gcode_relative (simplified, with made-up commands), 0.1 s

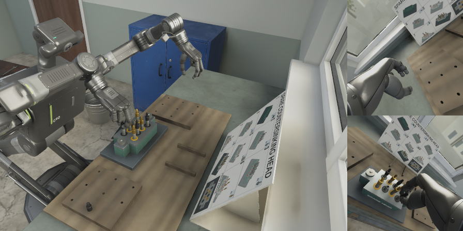R 472 -42 122, 10 -2 -99, 99 -4 10, 4, tips 14 36 124, 24 53 125, 6 58 125, -10 43 56, -22 42 51. L 564 346 163, 0 0 -100, -100 4 0, 37, tips 15 -21 124, 24 -72 125, 6 -73 125, -10 -40 66, -21 -39 60. Base. Camera 875 -550 633, -31 74 -60, 91 42 5

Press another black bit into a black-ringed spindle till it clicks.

T1 G91 G1 X0.6 Y-0.1 Z2.2 A0.0 B0.0 C0.0 S5.2
T1 M100 (thumb) -0.4 -2.7 0.6
T1 M100 (index) -0.2 2.0 0.5
T1 M100 (middle) -0.1 1.5 0.5
T2 G91 G1 X0.3 Y-0.1 Z-0.1 A0.0 B0.0 C0.0 S36.3
